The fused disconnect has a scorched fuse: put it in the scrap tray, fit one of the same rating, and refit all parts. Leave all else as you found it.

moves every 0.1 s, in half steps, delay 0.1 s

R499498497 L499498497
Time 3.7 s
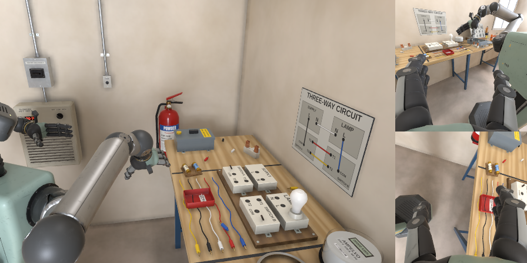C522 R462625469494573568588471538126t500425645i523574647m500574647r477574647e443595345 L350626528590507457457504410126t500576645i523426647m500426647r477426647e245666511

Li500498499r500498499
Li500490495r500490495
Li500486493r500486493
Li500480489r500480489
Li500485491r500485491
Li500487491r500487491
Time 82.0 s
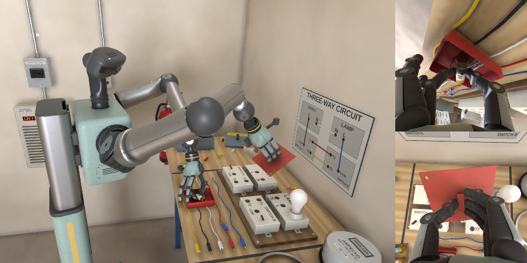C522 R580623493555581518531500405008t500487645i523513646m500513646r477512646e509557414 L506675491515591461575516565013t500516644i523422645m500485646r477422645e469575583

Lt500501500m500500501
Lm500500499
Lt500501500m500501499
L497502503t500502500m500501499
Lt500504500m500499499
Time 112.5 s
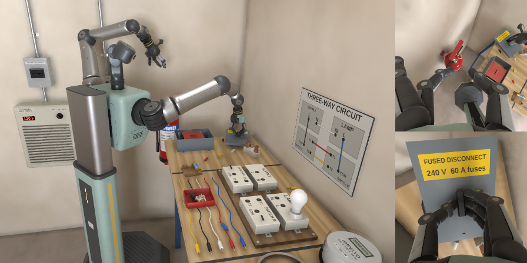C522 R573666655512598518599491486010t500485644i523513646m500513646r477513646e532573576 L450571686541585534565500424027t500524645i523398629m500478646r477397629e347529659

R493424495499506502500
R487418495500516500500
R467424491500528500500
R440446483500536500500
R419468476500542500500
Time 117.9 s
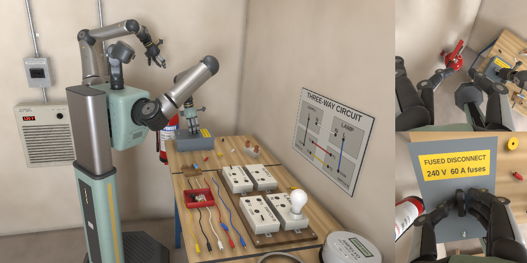C522 R501655634519598495517492402029t500476645i523523647m500522646r477522647e518551578 L450571686541585534565500424027t500524645i523398629m500478646r477397629e347529659

R524440473500494506500r500505500
R549458451499490508500e525486424
R569480435499488508500e534498410
R576494429501486509500e539512406
R579500426500486511500e540522404
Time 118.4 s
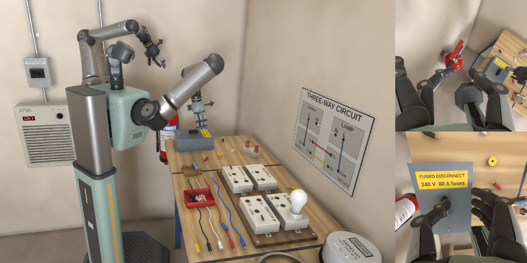C522 R515644622513599497527493404039t500471645i523528647m500528646r477528647e525548556 L450571686541585534565500424027t500524645i523398629m500478646r477397629e347529659

R578500428501488509500e532526408
R573504430501488509500e525530416
R567514436499486508500e521532427
R557536446499486508500e522538444
R544558458502486507500
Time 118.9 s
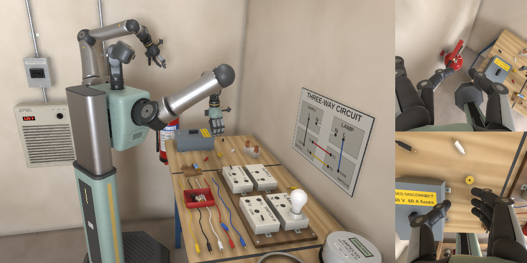C522 R534647606505600499538497408040t500471645i523528647m500528646r477528647e531554536 L450571685541585534565500424027t500524645i523398629m500478646r477397629e347529659

R531578471502488507500
R522588478502488507500
R511556487
hold
R496498501
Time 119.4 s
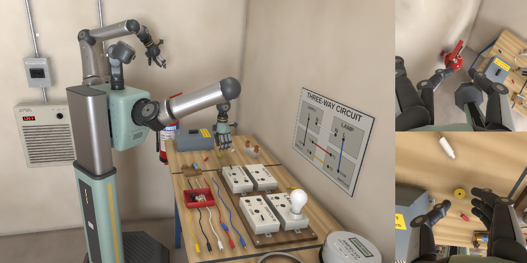C522 R541665599500600500546500411040t500471645i523528647m500528646r477528647e537566530 L451571686541585534565500424027t500524645i523398629m500478646r477397629e347529659

R496496501500500500500
hold
R498498499
R498504499t500501500i500498500m500498500r500498500e506510502
R497524503t500502500m500499500e514530507
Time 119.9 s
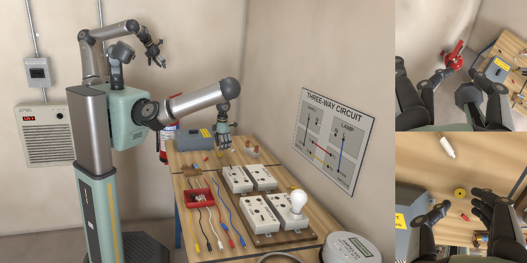C522 R541665600500600500546500411040t500471645i523528647m500528646r477528647e537566530 L450571686541585534565500424027t500524645i523398629m500478646r477397629e347529659

R495546507t500506499i500497499m500497499r500496499e518540515
R496550505t500501500i500499500m500499500r500499500e514532515
R497540501t500503500i500497500m500498500r500497500e509526510
R496524499t500500501i500499500m500500501r500499500
R496512499t500504500i500496500m500497500r500496500
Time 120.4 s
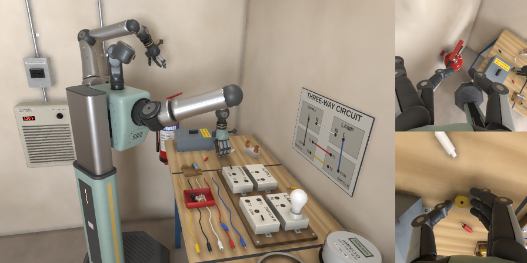C522 R540676600500600500546500411034t500474645i523524647m500525646r477524647e541575532 L450571686541585534565500424027t500524645i523398629m500478646r477397629e347530659

Rt500504500i500495500m500495500r500495500
Rt500505500r500495500
Rt500501500i500501500m500499500r500499500
Rt500504499i500498499m500498499r500498499
Rt500508498i500496499m500496499r500496499
Rt500511497i500494499m500494499r500495499
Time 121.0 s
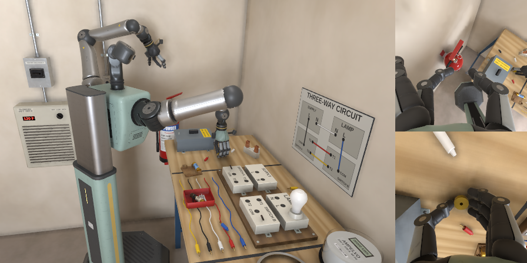C522 R540677600500600500546500411026t500478645i523520646m500522646r477520646e541575532 L450571686541585534565500424027t500524645i523398629m500478646r477397629e347530659

Rt500509497m500494499r500496499
Ri500496499m500492498r500496499
R497492501500496500500t500504499i500499500m500493498r500498500
R493462502500486500500t500502500r500500501
R485426505500472500500t500501500i500501501m500494499r500502501
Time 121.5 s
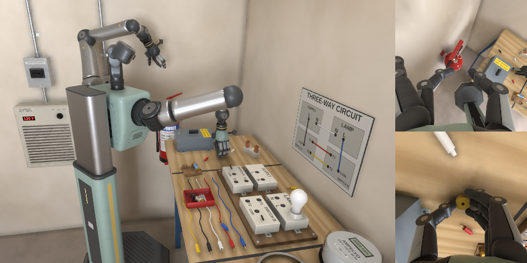C522 R540676601500600500547500412023t500482644i523515645m500523647r477514645e541575532 L450571686541585534565500424027t500524645i523398629m500478646r477397629e347530659

R476402507500454500500t500501500i500502501m500495499
R471396511500442500500t500501500r500502500
R462404517500436500500t500499500i500502500e477444511
R452418523498434499500m500496499
R436442533498432499500r500501500
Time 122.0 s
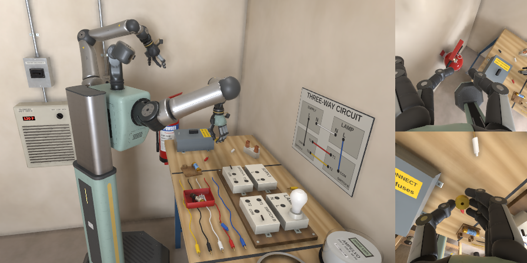C522 R533650604500600501584500445025t500480645i523517646m500522647r477517646e535561532 L450571685541585534565500424027t500524645i523398629m500478646r477397629e347529659

R421468538497434501500
R411486543499434502500t500503499m500496499
R403496547499434502500t500504499i500499500r500499500e479468565
R399500547500434500500t500505499m500495499
R401500548500436500500
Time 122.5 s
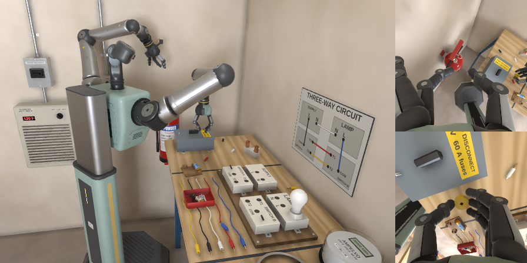C522 R510644615500600500600500505025t500479645i523517646m500522647r477517646e529552548 L450571686541585534565500424027t500524645i523398629m500478646r477397629e347529659

R401500548499436502500
R401500548499434502500t500502499
R408510544499434502500t500501500m500496499e460482577
R421518538501440503500i500501500r500501500
R452514523502462501500t500501500
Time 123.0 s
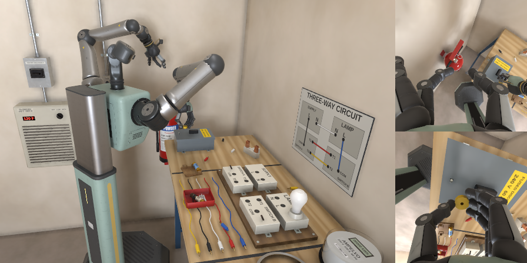C522 R483646628500600499578500562025t500480645i523517646m500522647r477516646e519547569 L450571686541585534565500424027t500524645i523398629m500478646r477397629e347529659

Rm500497499
hold
R502498494501500503500
hold
hold
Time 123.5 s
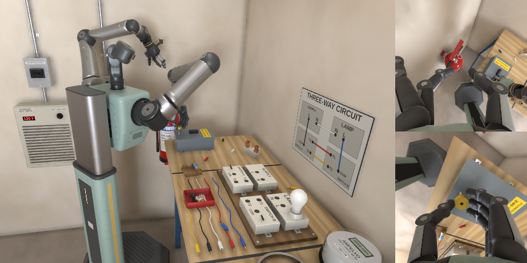C522 R480647630499600500571500571025t500479645i523518646m500522647r477517646e519547570 L450571686541585534565500424027t500524645i523398629m500478646r477397629e347529659

R496518499501500498500t500501500
R496534499501500496500
R496532499501500496500
R499520497
R499514497
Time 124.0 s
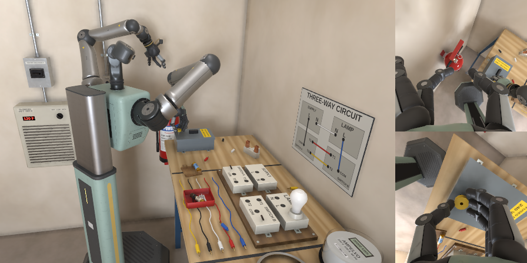C522 R479653630501600501571498571025t500479645i523518646m500521647r477517646e519550574 L450571686541585534565500424027t500524645i523398629m500478646r477397629e347529659

R499512497
hold
hold
hold
R498500499502548501500t500503499
